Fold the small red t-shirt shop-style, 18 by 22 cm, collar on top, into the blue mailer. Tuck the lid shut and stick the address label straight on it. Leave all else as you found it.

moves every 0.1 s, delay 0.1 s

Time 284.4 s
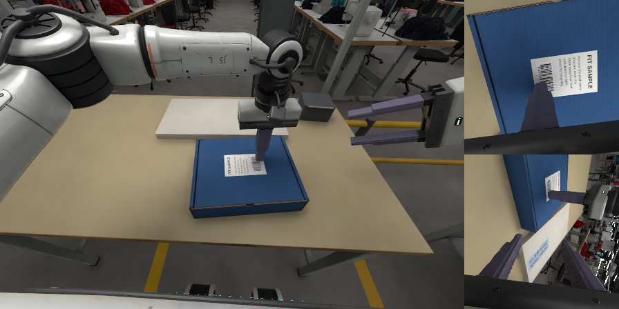C549 R572568331420550533454413519070e632556237 L518593325500600500400500492000e446520304 E503549

L500504490
L500505499
L500504500
hold
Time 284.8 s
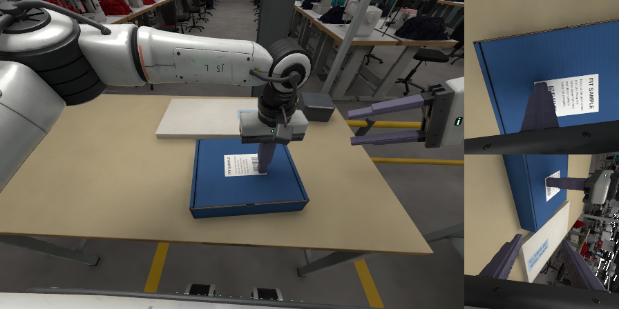C549 R572568331420550533454413519070e632556237 L519594317500600500400500492000e445519304 E503549

hold
hold
L500496500
L499490500
L498485500
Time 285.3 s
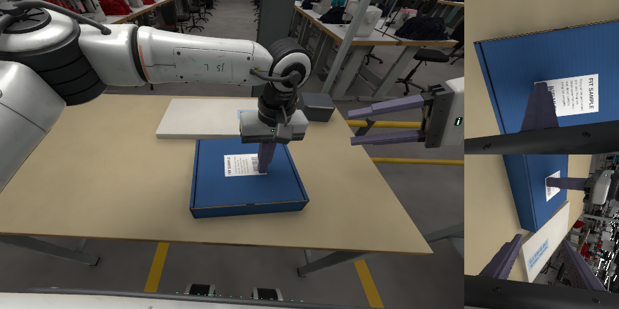C549 R572568331420550533454413519070e632556237 L519593317500600500400500492000e445519304 E503549

L496483500
L493482500
L491482500
L488482500
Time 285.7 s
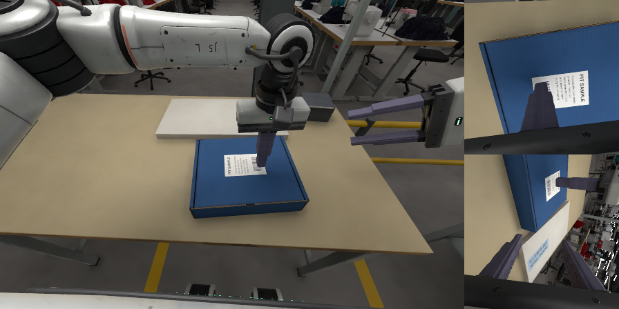C549 R572568331420550533454413519070e632556237 L516585317500600500400500492000e443516303 E503549

L486483499500500500510e486489497
L483483499500500499506e481488496
Re501496499 L481484499500501498512
L478485500500501497500
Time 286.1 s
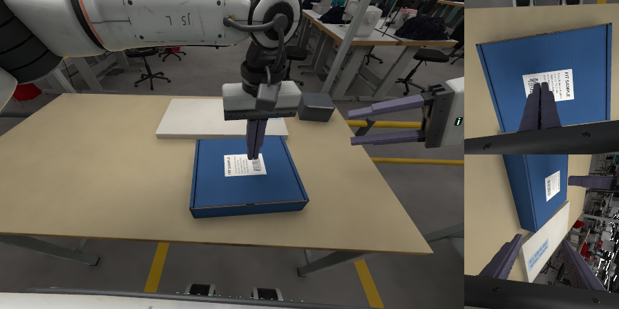C549 R572568331420550533454413519070e632556237 L510578317502600500400502493005e436511302 E503549

L477487499500501497519
L475488499500502497500
L474489499499502497510
L474490499499501497500
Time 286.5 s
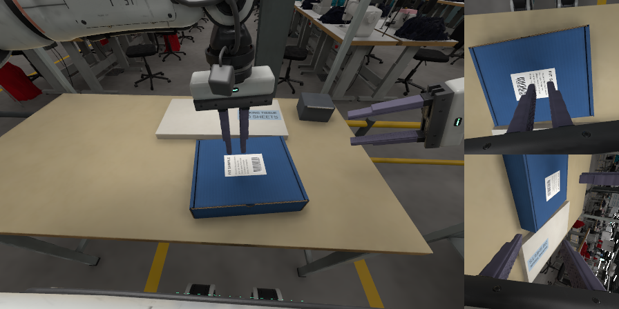C549 R572568331420550533454413519070e632555237 L499572316507600501400507495030e423510300 E503549

L473491499500501497509
L473492499500502498500
L472493499500502498510
L472494499500501497500
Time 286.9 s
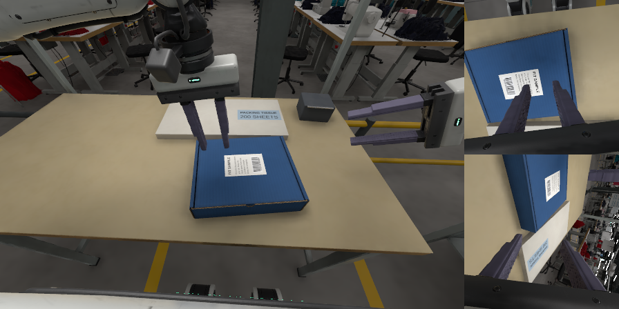C549 R572568331420550533454413519070e632555237 L487568316511599500401511498049e409511296 E503549

L472494499500501497509
L473495499499502497500
L474496499499502497508e475504484
L474497499500501498500
